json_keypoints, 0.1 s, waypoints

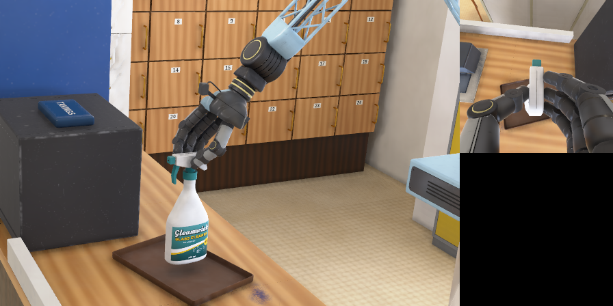R 464 623 295, -1 60 -80, 100 4 2, 18, tips 0 -22 175, 30 19 178, 0 19 178, -30 20 178. Camera -1023 1377 888, 82 -47 -33, -47 -88 8
{"arm": {"points": [464.7, 550.5, 390.8, 444.6, 622.1, 294.7, 482.9, 623.6, 295.5], "thumb": [0.0, -22.1, 175.0], "index": [30.3, 19.3, 177.7], "middle": [0.0, 19.5, 177.9], "ring": [-30.3, 19.6, 177.9]}}

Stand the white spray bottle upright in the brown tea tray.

{"arm": {"points": [464.8, 555.6, 380.4, 453.1, 627.7, 284.5, 476.6, 628.3, 285.0], "thumb": [0.0, -2.6, 166.8], "index": [30.3, 9.3, 174.2], "middle": [0.0, 8.5, 173.9], "ring": [-30.3, 9.1, 174.2]}}
